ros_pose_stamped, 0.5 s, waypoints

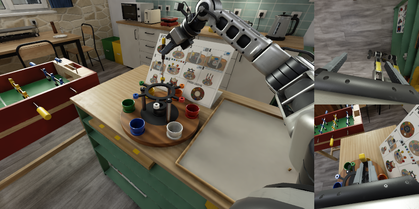R 588 -415 264, 67 22 -71, 31 -95 -1, 11. L 330 330 231, 0 0 -100, 0 -100 0, 110. Base. Head -34 37. Camera 112 -49 452, 66 -45 -61, -56 -83 0
right_pose: {position: {x: 0.5883, y: -0.4152, z: 0.2645}, orientation: {x: -0.913, y: -0.144, z: -0.375, w: 0.063}}
right_gripper: {position: 0.0106}
left_pose: {position: {x: 0.3298, y: 0.3301, z: 0.2314}, orientation: {x: 1.000, y: 0.001, z: 0.000, w: 0.000}}
left_gripper: {position: 0.1100}
base: {forward: 0.0000, left: 0.0000, turn_left: 0.000}
head: {pan: -0.599, tilt: 0.651}

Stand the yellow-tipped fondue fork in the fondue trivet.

right_pose: {position: {x: 0.5886, y: -0.4151, z: 0.1970}, orientation: {x: -0.913, y: -0.144, z: -0.375, w: 0.063}}
right_gripper: {position: 0.0000}
left_pose: {position: {x: 0.3298, y: 0.3298, z: 0.2317}, orientation: {x: 1.000, y: 0.001, z: 0.000, w: 0.000}}
